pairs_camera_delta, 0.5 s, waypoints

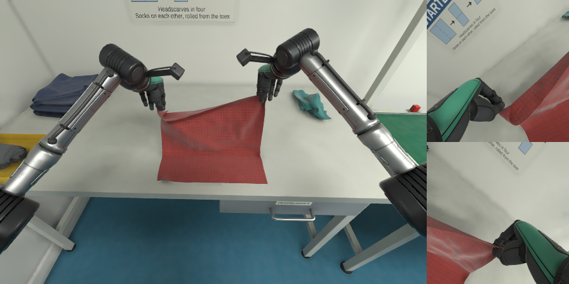R 149 -137 599, 0 66 75, -2 -75 66, 0, tips 14 43 124, 21 52 126, 3 50 126, -13 47 122, -27 48 109. L -163 -107 593, 0 64 77, 0 77 -64, 0, tips 15 -47 123, 22 -51 126, 7 -52 127, -12 -47 122, -28 -49 110. Base. Head 0 38. Camera 1324, 0 -72 -69

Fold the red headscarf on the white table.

R: position x=-1 y=+1 z=+65 rotation rx=-3.6 ry=+0.1 rz=+0.0 thumb thumb_x=+5 thumb_y=+31 thumb_z=-16 index index_x=-1 index_y=-21 index_z=-10 middle middle_x=+2 middle_y=-12 middle_z=-6 ring ring_x=+0 ring_y=+0 ring_z=+0 little little_x=+0 little_y=+0 little_z=+0 | L: position x=+0 y=+2 z=+65 rotation rx=-4.1 ry=-0.1 rz=-0.1 thumb thumb_x=+5 thumb_y=-27 thumb_z=-15 index index_x=-3 index_y=+19 index_z=-9 middle middle_x=-3 middle_y=+12 middle_z=-7 ring ring_x=+0 ring_y=-1 ring_z=+0 little little_x=+0 little_y=-1 little_z=+0 | base forward=+0 left=+0 turn_left=+0.0
